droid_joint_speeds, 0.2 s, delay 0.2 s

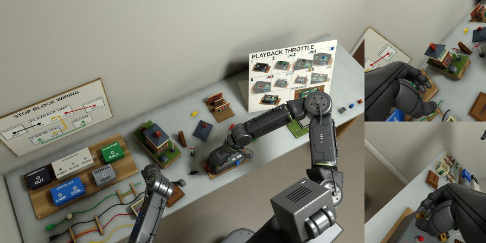R joints 112 46 -127 120 109 -30 -25, 419 -89 928, 0 -2 -100, 15 99 -2, 8, tips 13 29 104, 20 49 105, 5 50 103, -8 35 48, -18 34 43. L joints 134 54 -123 120 86 -54 48, 497 171 1082, 1 0 -100, -94 34 -1, 24, tips 13 -21 104, 20 -57 105, 5 -58 105, -8 -34 55, -18 -33 50. Torso joints 701. Base. Camera 130 383 2256, 36 -33 -87, -64 -76 2

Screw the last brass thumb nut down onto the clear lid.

[-0.68, 0.17, 0.84, 0.50, -1.76, -1.56, 2.83, 1.00, 0.000, 0.000, 0.000, 0.000, 0.000, 0.000, 0.000, 0.000, 0.000, 0.000, 0.000, 0.000, 0.000, 0.000, 0.000, 0.03, 0.02, 0.01, 0.01, 0.02, -0.02, -0.01, 0.70, 0.000, 0.000, 0.000, 0.000, 0.000, 0.000, 0.000, 0.000, 0.000, 0.000, 0.000, 0.000, 0.000, 0.000, 0.000, -0.007, 0.000, 0.000, 0.00]
